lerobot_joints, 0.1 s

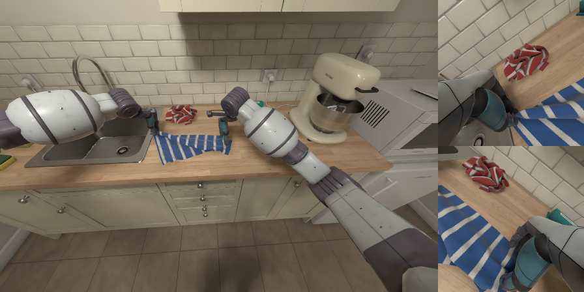R joints 70 27 -44 101 34 -96 41, 758 -85 946, -16 -2 -99, 98 6 -17, 64, tips 21 16 153, 30 100 155, 6 100 154. L joints 107 53 -96 95 57 -54 53, 831 278 958, 0 0 -100, -100 3 0, 0, tips 21 -43 155, 29 -60 154, 6 -59 154. Torso joints 483. Base. Head -5 45. Camera 195 -7 1449, 70 -6 -71, -9 -100 0
{"right_j1.pos": 70.2, "right_j2.pos": 26.8, "right_j3.pos": -44.0, "right_j4.pos": 101.2, "right_j5.pos": 34.1, "right_j6.pos": -95.9, "right_j7.pos": 41.5, "right_grip.pos": 54, "right_thumb_x.pos": 21.1, "right_thumb_y.pos": 15.5, "right_thumb_z.pos": 153.1, "right_index_x.pos": 30.0, "right_index_y.pos": 100.1, "right_index_z.pos": 154.8, "right_middle_x.pos": 5.6, "right_middle_y.pos": 100.1, "right_middle_z.pos": 154.5, "left_j1.pos": 107.4, "left_j2.pos": 53.1, "left_j3.pos": -95.9, "left_j4.pos": 95.5, "left_j5.pos": 56.6, "left_j6.pos": -54.3, "left_j7.pos": 53.0, "left_grip.pos": 0, "left_thumb_x.pos": 20.9, "left_thumb_y.pos": -43.1, "left_thumb_z.pos": 154.6, "left_index_x.pos": 29.4, "left_index_y.pos": -59.9, "left_index_z.pos": 154.0, "left_middle_x.pos": 6.2, "left_middle_y.pos": -59.0, "left_middle_z.pos": 154.0, "t1.pos": 483.1, "forward.pos": 0.0, "left.pos": 0.0, "turn_left.pos": 0.0, "pan.pos": -4.9, "tilt.pos": 45.0}

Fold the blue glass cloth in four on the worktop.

{"right_j1.pos": 69.5, "right_j2.pos": 26.9, "right_j3.pos": -44.1, "right_j4.pos": 101.1, "right_j5.pos": 33.6, "right_j6.pos": -95.1, "right_j7.pos": 41.5, "right_grip.pos": 54, "right_thumb_x.pos": 21.2, "right_thumb_y.pos": 15.6, "right_thumb_z.pos": 153.1, "right_index_x.pos": 30.0, "right_index_y.pos": 100.9, "right_index_z.pos": 154.7, "right_middle_x.pos": 5.6, "right_middle_y.pos": 100.2, "right_middle_z.pos": 154.4, "left_j1.pos": 107.4, "left_j2.pos": 53.1, "left_j3.pos": -95.9, "left_j4.pos": 95.5, "left_j5.pos": 56.6, "left_j6.pos": -54.3, "left_j7.pos": 53.0, "left_grip.pos": 0, "left_thumb_x.pos": 23.0, "left_thumb_y.pos": -62.9, "left_thumb_z.pos": 148.8, "left_index_x.pos": 28.9, "left_index_y.pos": -51.1, "left_index_z.pos": 150.4, "left_middle_x.pos": 6.5, "left_middle_y.pos": -55.6, "left_middle_z.pos": 152.3, "t1.pos": 483.1, "forward.pos": 0.2, "left.pos": 0.0, "turn_left.pos": 0.0, "pan.pos": -4.9, "tilt.pos": 45.0}
